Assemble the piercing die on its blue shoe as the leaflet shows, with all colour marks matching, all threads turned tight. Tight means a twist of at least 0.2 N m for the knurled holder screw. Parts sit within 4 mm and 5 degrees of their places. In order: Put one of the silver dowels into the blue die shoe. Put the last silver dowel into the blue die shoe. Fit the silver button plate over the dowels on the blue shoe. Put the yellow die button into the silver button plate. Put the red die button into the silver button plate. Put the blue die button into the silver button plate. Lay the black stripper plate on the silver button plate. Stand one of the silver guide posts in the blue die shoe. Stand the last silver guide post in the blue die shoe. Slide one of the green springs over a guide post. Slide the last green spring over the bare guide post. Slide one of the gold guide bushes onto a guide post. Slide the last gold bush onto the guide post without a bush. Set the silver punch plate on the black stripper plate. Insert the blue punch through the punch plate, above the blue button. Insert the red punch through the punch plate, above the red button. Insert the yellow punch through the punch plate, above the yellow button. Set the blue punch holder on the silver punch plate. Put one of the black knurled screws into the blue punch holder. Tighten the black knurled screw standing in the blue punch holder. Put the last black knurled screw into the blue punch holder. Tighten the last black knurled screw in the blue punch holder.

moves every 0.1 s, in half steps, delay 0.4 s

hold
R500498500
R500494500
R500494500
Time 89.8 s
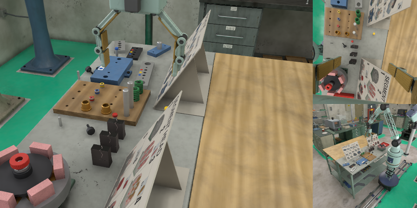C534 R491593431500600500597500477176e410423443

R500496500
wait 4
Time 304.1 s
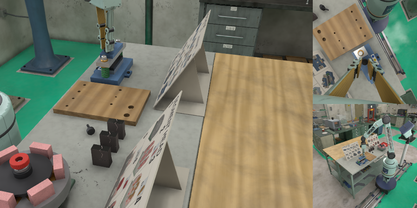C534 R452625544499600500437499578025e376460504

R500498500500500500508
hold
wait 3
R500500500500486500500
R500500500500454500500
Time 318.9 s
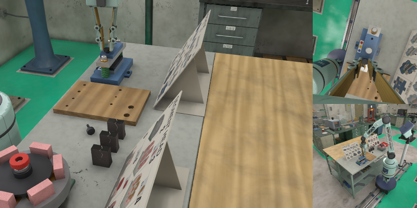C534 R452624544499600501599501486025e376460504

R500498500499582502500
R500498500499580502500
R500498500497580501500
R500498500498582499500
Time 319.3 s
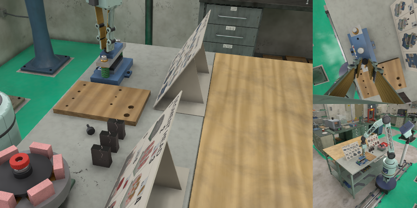C534 R452624544499600501567501426025e375460504

R501498498498582499500
R501498498497582501500
R501498498497582501500
R501498498497582501500
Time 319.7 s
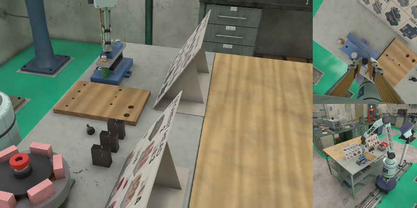C534 R452625544499600501513501401025e376460504

R501498498497582501500
R501498498497582501500
R501498498497582501500
R499498497499580502500
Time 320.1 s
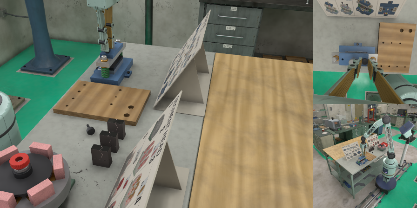C534 R452625544499600501461501408025e375460504

R499498497499582502500
R499498497499582502500
R499498497497582501500
R499498497499578502500
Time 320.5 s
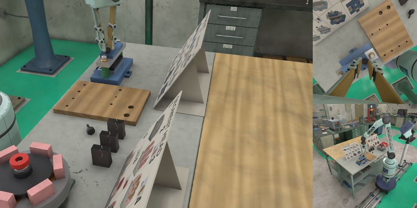C534 R452625544500600501411500454025e375460504

R499498502499568502500
R502498501499554502500
R502498501499540502500
R500500500500530500500
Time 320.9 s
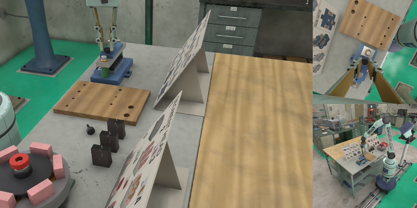C534 R452625544500600501400500504025e375460504

R500500500501522498500
R500500500500514500500
R500500500500510500500
R500500500500508500500
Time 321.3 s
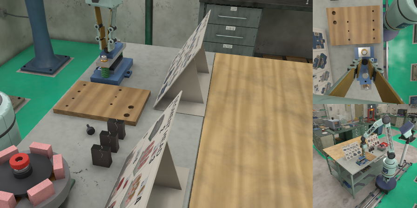C534 R452624544498600500410498543025e376460504

R500500500500506500500
hold
hold
hold
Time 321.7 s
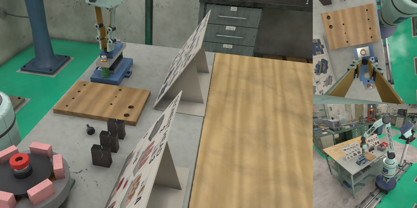C534 R452624544499600500415499553025e376460504

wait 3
R500502500500502500510
R500502500500502500508
hold
R500500500
hold
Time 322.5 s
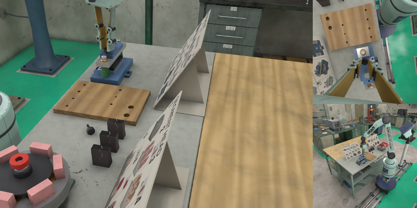C534 R452624544499600500416499555025e376460504

hold
hold
R499478497
R500460493500498500507
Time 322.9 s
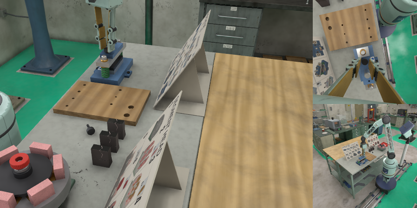C534 R452625544499600500417499555033e376460504

R499460483500494500500
R501480475500484500500
R501496468500462500500
R501504465500440500500
R500510458497430501500
